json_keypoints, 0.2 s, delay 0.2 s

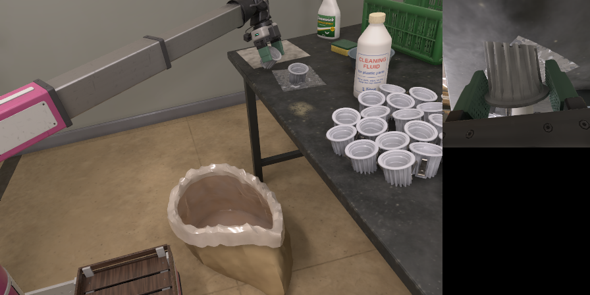R 948 509 826, 16 -36 -92, 80 59 -9, 67. Camera 554 -639 1263, 11 83 -55, 97 -22 -14
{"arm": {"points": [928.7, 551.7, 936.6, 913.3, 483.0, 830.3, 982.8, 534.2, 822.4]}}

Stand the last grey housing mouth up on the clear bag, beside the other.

{"arm": {"points": [926.1, 557.7, 920.9, 929.6, 464.7, 835.7, 992.2, 509.7, 824.8]}}
